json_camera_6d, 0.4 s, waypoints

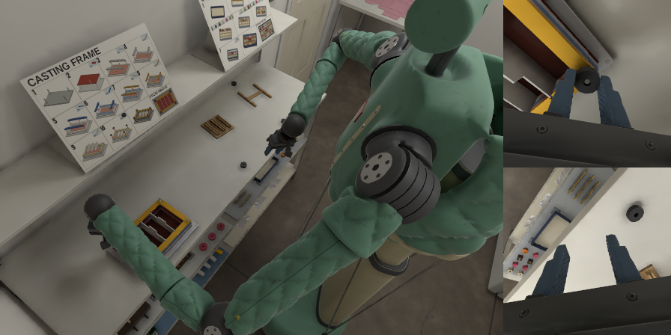R 89 -68 1477, -35 45 82, -89 12 -45, 45. L -477 249 1180, -11 61 78, -99 -6 -10, 27. Base. Camera 2027, 12 -62 -78
{"right": {"position": [0.089, -0.068, 1.477], "rotation": [0.304, 0.885, -0.353, -0.885, 0.125, -0.448], "gripper": 0.045}, "left": {"position": [-0.477, 0.249, 1.180], "rotation": [0.014, 0.789, -0.614, -0.994, -0.058, -0.097], "gripper": 0.027}, "base": [0.000, 0.000, 0.000]}

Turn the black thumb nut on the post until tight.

{"right": {"position": [0.089, -0.068, 1.477], "rotation": [0.304, 0.885, -0.353, -0.885, 0.125, -0.449], "gripper": 0.045}, "left": {"position": [-0.478, 0.251, 1.179], "rotation": [-0.781, 0.427, -0.455, -0.614, -0.659, 0.435], "gripper": 0.024}, "base": [0.000, 0.000, 0.000]}
